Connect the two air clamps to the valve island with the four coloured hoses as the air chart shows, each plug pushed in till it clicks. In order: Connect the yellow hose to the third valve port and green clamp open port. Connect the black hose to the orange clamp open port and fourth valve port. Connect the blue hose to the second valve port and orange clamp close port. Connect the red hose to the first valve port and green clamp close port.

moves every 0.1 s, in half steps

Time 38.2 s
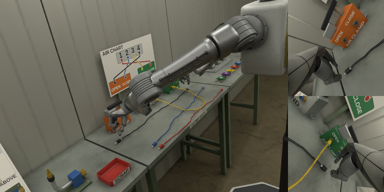C523 R553663668526590535424497565014t515530634i517572635m507547580r489543571e643585639 L434663522471590468579503438014t515471634i517428636m507453580r489456572e489576446

hold
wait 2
R503498500
R503498503 L503498500
hold
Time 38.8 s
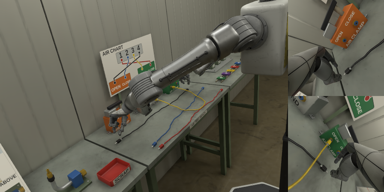C523 R553663668526590535424497564014t515530634i517572635m507547580r489543571e643585639 L434663523471590468579503438014t515471634i517428636m507453580r489456572e489576446

hold
R502498499
hold
R502500499 L502500499
R502510499 L500510500500502503500
R503524497 L500522500500504503500
R505534496503498500500 L500534500500506500500
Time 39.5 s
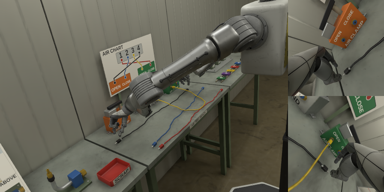C523 R553665668526590535424497564014t515530634i517572635m507547580r489543571e642586638 L434665523469590468578504437014t515471634i517428636m507453580r489456572e490578447

R506538498 L499538498
R503536497 L500536500500504500500
R503532497e488514489 L502530499
R503522500 L504522499
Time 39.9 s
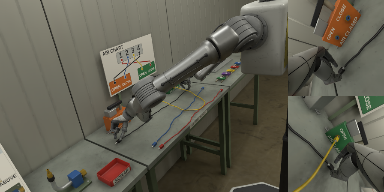C523 R553673668526590536423496564014t515530634i517572635m507547580r489543571e641590635 L433673523469590469576503435014t515471634i517428636m507453580r489456572e491583449

R502514499 L503514497
R502508499 L503506500
hold
hold
